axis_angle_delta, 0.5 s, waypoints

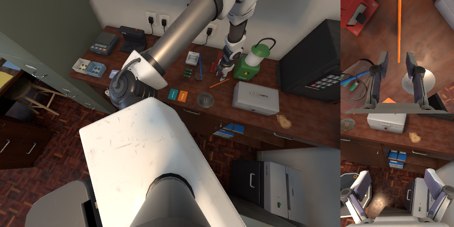R 507 -329 321, 46 62 -63, 83 -55 7, 96. L 608 331 98, 19 2 -98, -7 -100 -3, 34. Camera 82 48 707, 17 32 -93, 88 -47 0

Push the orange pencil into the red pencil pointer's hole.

right position: 0.0 0.0 0.0; rotation: -0.59 -0.79 -0.15 0.1
left position: -0.8 -0.3 -1.1; rotation: -0.69 0.20 0.70 2.9
